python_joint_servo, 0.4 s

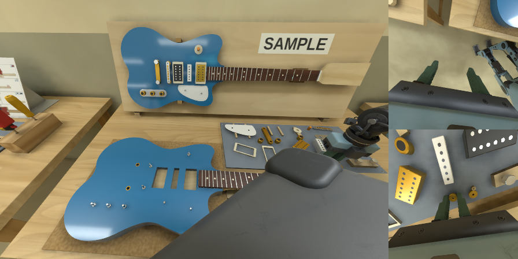R joints 125 134 -101 118 -97 87 -150, 143 -622 869, 0 0 -100, -72 -70 0, 19. L joints 129 85 -81 126 104 -107 7, 354 400 1031, 0 0 -100, -59 -81 0, 70. Torso joints 398. Base. Head -32 45. Camera 186 -43 1305, 60 -37 -71, -53 -85 0
right.servo_j([2.176, 2.344, -1.768, 2.059, -1.701, 1.522, -2.614])
right.gripper.move(0.019)
left.servo_j([2.254, 1.477, -1.405, 2.206, 1.812, -1.860, 0.131])
left.gripper.move(0.070)
torso.move(0.398)
base.move(0.000, 0.000, 0.000)
head.move(-0.557, 0.785)

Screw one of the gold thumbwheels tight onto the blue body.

right.servo_j([2.163, 2.344, -1.639, 2.074, -1.635, 1.621, -2.610])
right.gripper.move(0.010)
left.servo_j([2.260, 1.476, -1.400, 2.205, 1.816, -1.866, 0.132])
left.gripper.move(0.069)
torso.move(0.396)
head.move(-0.555, 0.785)
